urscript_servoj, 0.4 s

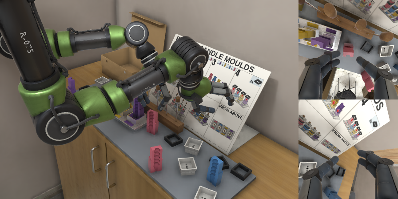R joints 20 2 106 11 -92 28, 579 -404 188, 68 -41 -62, 29 -62 73, 46, tips 0 -32 146, 12 31 147, -12 31 147. L joints -40 27 69 29 -67 133, 510 -202 133, 0 0 -100, 13 -99 0, 39, tips 0 29 145, 12 -27 147, -12 -27 147. Torso joints 837. Base. Camera -136 -716 678, 65 54 -54, 65 -76 3
servoj([0.3539, 0.0425, 1.8496, 0.1981, -1.6000, 0.4962]) # right
rq_move(162) # right
set_thumb([0.000, -0.032, 0.146]) # right
set_index([0.012, 0.031, 0.147]) # right
set_middle([-0.012, 0.031, 0.147]) # right
servoj([-0.6964, 0.4647, 1.2059, 0.4989, -1.1659, 2.3167]) # left
rq_move(176) # left
set_thumb([0.000, 0.029, 0.145]) # left
set_index([0.012, -0.027, 0.147]) # left
set_middle([-0.012, -0.027, 0.147]) # left
set_torso([0.837])
set_base([0.000, 0.000, 0.0000])

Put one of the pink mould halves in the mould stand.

servoj([-0.6983, 0.4623, 1.1489, 0.5065, -1.1057, 2.2821]) # left
set_thumb([0.000, 0.028, 0.145]) # left
set_index([0.012, -0.027, 0.146]) # left
set_base([0.000, 0.000, 0.0001])
